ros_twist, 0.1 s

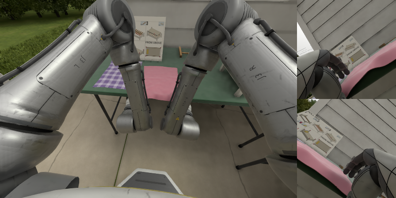R 557 -107 -6, 75 0 -66, 66 0 75, 58, tips 12 13 134, 24 88 136, 6 88 135, -12 89 132. L 560 101 -8, 75 0 -67, -67 0 -75, 59, tips 13 -13 134, 25 -88 135, 7 -89 135, -12 -89 131. Base. Head 6 48. Camera 133 8 437, 66 7 -75, 11 -99 0

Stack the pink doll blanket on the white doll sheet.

right_twist: {linear: {x: 0.000, y: 0.004, z: 0.025}, angular: {x: 0.00, y: 0.00, z: 0.00}}
right_gripper: {position: 0.059}
right_thumb: {thumb_x: 0.000, thumb_y: 0.000, thumb_z: 0.000}
right_index: {index_x: 0.000, index_y: 0.000, index_z: 0.000}
right_middle: {middle_x: 0.000, middle_y: 0.000, middle_z: 0.000}
right_ring: {ring_x: 0.000, ring_y: 0.000, ring_z: 0.000}
left_twist: {linear: {x: -0.006, y: 0.002, z: 0.017}, angular: {x: 0.00, y: 0.00, z: 0.00}}
left_gripper: {position: 0.059}
left_thumb: {thumb_x: 0.000, thumb_y: 0.000, thumb_z: 0.000}
left_index: {index_x: 0.000, index_y: 0.000, index_z: 0.000}
left_middle: {middle_x: 0.000, middle_y: 0.000, middle_z: 0.000}
left_ring: {ring_x: 0.000, ring_y: 0.000, ring_z: 0.000}
cmd_vel: {linear: {x: 0.000, y: 0.000}, angular: {z: 0.00}}
head: {pan: 0.00, tilt: 0.00}
